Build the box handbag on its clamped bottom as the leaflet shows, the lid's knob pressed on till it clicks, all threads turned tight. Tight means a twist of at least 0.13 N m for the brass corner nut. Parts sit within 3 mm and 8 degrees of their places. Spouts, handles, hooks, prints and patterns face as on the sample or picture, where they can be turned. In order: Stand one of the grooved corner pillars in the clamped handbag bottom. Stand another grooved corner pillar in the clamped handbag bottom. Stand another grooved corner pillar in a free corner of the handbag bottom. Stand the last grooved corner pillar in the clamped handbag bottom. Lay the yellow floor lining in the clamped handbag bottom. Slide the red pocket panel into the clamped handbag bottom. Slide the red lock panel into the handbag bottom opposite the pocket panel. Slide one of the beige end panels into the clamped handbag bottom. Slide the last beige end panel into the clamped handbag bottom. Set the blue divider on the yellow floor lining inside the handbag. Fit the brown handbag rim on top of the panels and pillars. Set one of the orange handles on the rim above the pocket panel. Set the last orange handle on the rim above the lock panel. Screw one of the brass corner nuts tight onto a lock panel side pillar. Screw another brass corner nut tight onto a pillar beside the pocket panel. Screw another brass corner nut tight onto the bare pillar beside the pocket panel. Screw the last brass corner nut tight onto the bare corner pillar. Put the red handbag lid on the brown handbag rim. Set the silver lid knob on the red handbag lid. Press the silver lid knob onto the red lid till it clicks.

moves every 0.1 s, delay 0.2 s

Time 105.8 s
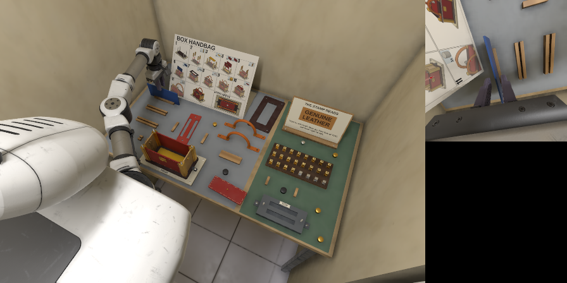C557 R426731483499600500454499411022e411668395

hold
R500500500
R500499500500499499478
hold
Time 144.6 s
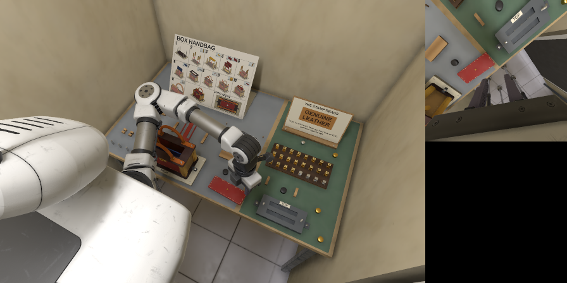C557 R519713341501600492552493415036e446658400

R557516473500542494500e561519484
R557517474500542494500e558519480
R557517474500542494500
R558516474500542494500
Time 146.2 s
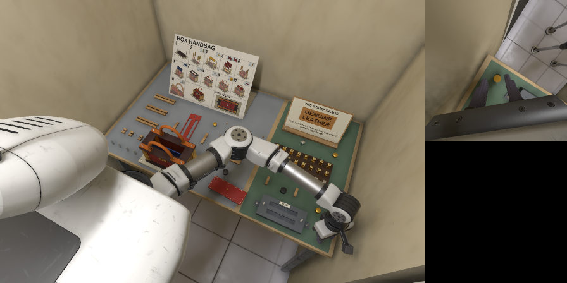C557 R587741307504599486405499468036e512677367

hold
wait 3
R499507502501500500500
R498514503
R497519503
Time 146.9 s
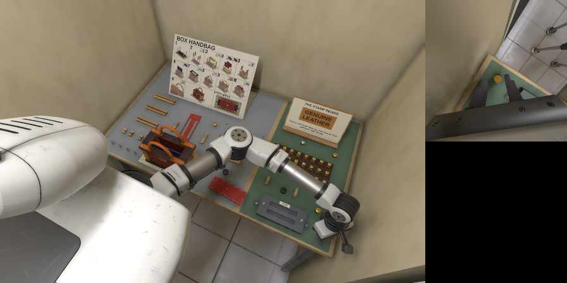C557 R587742307504599486405499468036e512677367

R498519502501500500500
R499515501
R500510500
hold
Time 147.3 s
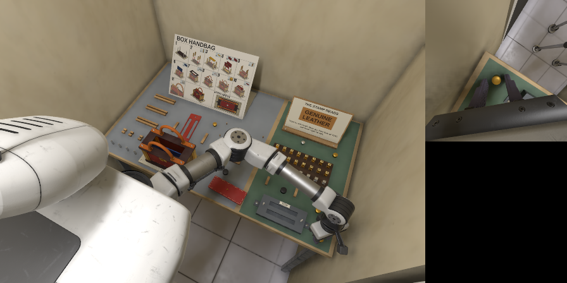C557 R586749308504599488405500468036e511681367

R500502500
hold
R500500500500500500464
hold
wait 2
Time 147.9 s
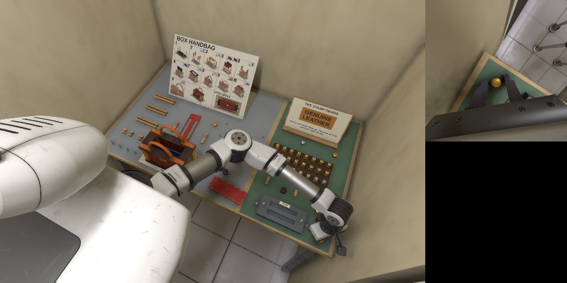C557 R586750308504599488405500468036e511681367

hold
hold
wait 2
R499488500
R498475502500499500500
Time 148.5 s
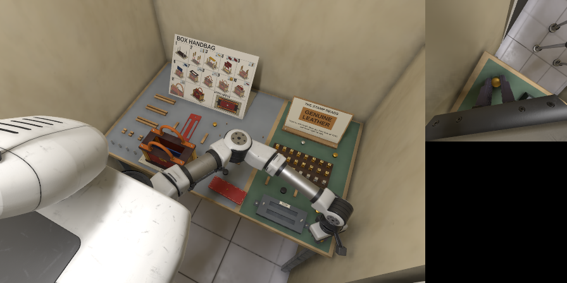C557 R586750308504599488405500468018e511681367

R492462507500494501500
R482459512499487503500e485484518
R469464522499478504500
R457474531499471505500
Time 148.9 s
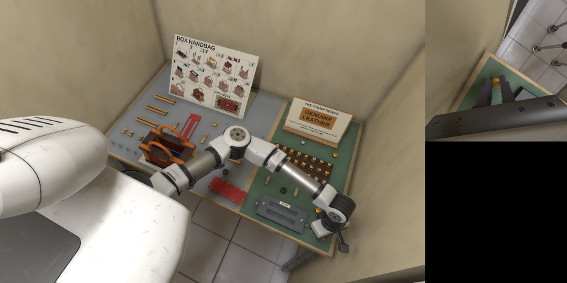C557 R584739310504599488407499463018e508675372

R450481536500466506500
R448484538500463507500
R447485538500462507500
R447485538500462506500
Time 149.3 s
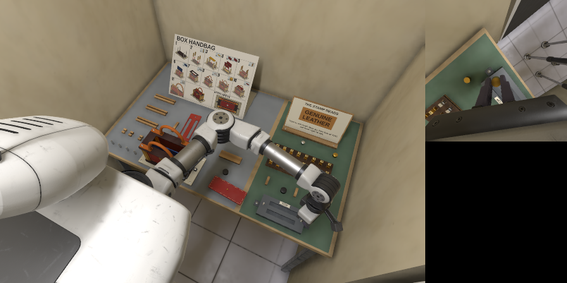C557 R569730321503599488426494433018e496671383

R446485538500462506500
R447484539500462506500
R447485539500462507500e437490516
R447484539501462506500e438489510
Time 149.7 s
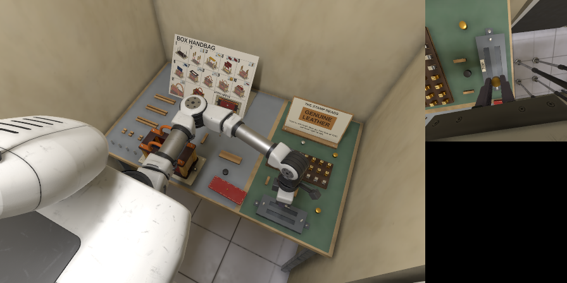C557 R548723336501599490471491405018e474666395

R446485538501462506500
R447484538501463506500
R447485539502463506500
R447484539502462505500
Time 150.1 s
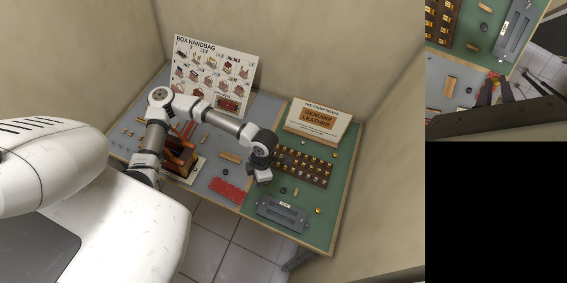C557 R526717352499600491525492404018e448662400

R447484539502462505500
R447484539502462505500e438487480
R447484539503463505500
R447485538503463505500
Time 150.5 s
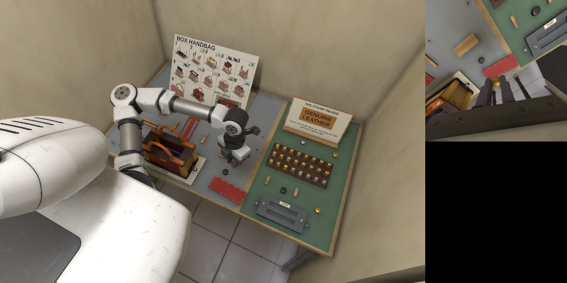C557 R505710368496600492571497430018e420655397

R447484538503463504500
R447484538503462504500
R447484538503462504500
R447485539503463504500e468487469
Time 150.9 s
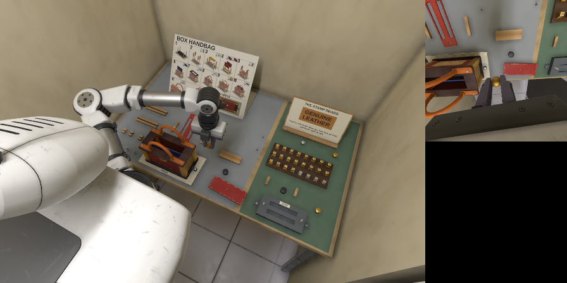C557 R484704384494600494597504476018e397649386

R447485539504463504500e473489471
R447484538504463504500
R447484538505463504500
R447484537505463504500
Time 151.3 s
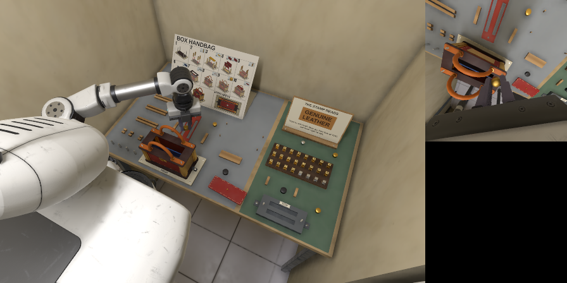C557 R462698400492600494595509529018e382644373

R449485532505463504500
R452487524504463503500
R458491504505464503500
R464494482505464503500e482489464
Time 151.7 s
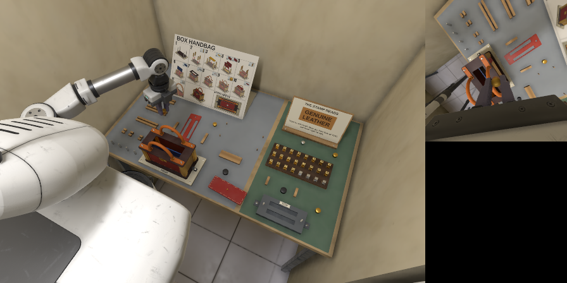C557 R438690416489599496561510578018e374637361

R470499461506464503500
R474507450505464502500
R480522453504470502500
R485536463502477501500
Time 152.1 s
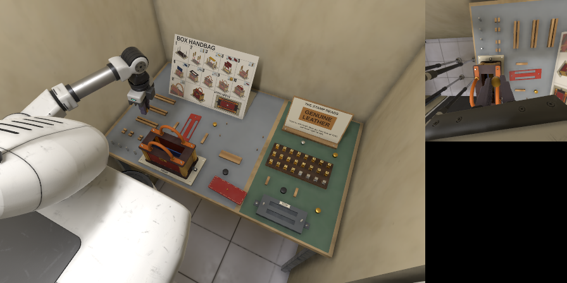C557 R425689410487599498520505598018e368633349

R491546477501486501500
R495548488501492500500e492519496
R499539496e495517504
R500526499e497513505
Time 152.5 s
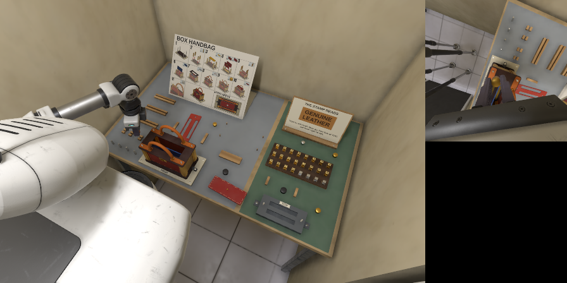C557 R418701395486599498486500599018e362634334

R500512500
hold
hold
R500500500
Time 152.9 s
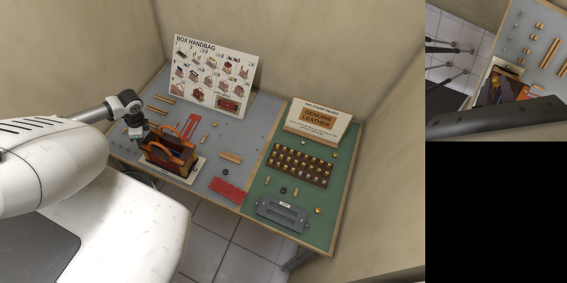C557 R418713394486599498483499599018e360639335

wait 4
R501503498499500500500
R501505497
R501507497499499500500
R501507499
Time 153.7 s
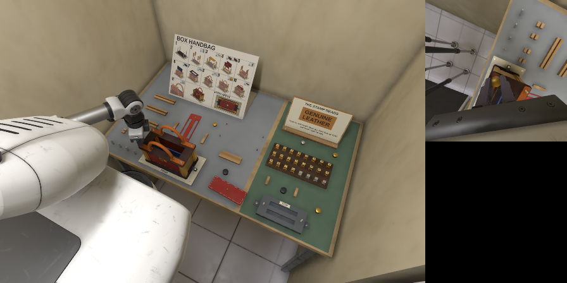C557 R418714393486599498484500599018e360639335

R501508500
R500507500
hold
R500502500
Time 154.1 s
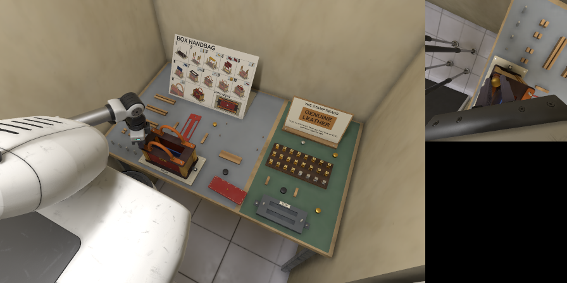C557 R418717393486599497483501598018e360641336

hold
hold
R500502500500500500510
R500502500500500500507
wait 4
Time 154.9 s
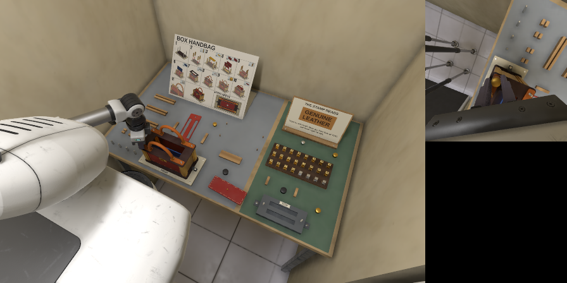C557 R418718393486599497483501599027e360641336

R500499500500500498500
R500499500501500494500
R500499500502500491500
R500498500502500491500
